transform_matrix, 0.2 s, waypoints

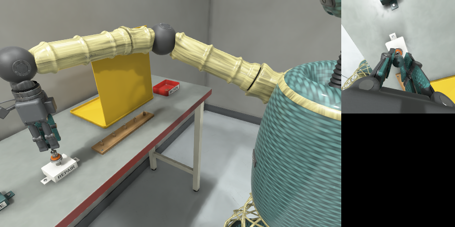R 805 142 123, 0 0 -100, 52 -86 0, 25. Base. Camera 334 538 502, 21 -83 -52, -98 -22 -4
matrix: 0.855 0.519 -0.005 0.805 0.519 -0.855 -0.004 0.142 -0.006 0.001 -1.000 0.123; gripper: 0.025
base: 0.000 0.000 0.000

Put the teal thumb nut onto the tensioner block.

matrix: 0.847 0.532 -0.002 0.806 0.532 -0.847 -0.007 0.143 -0.005 0.005 -1.000 0.117; gripper: 0.012
base: 0.000 0.000 0.001
